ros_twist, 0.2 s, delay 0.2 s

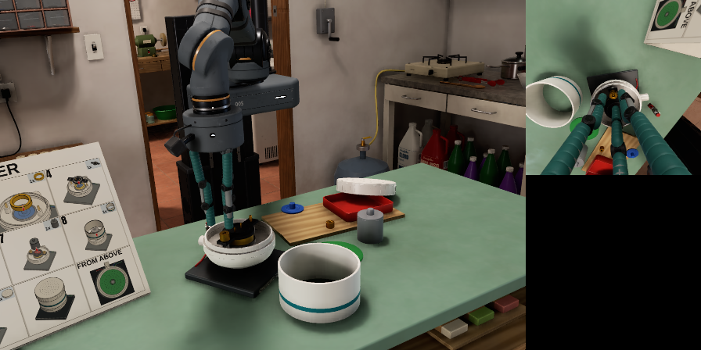R 613 -284 132, -1 1 -100, -43 -90 0, 28. Camera 1381 -588 499, -84 43 -33, 47 88 -6

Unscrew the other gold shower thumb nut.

twist: {linear: {x: 0.000, y: 0.000, z: 0.000}, angular: {x: 0.00, y: 0.00, z: 0.00}}
gripper: {position: 0.028}
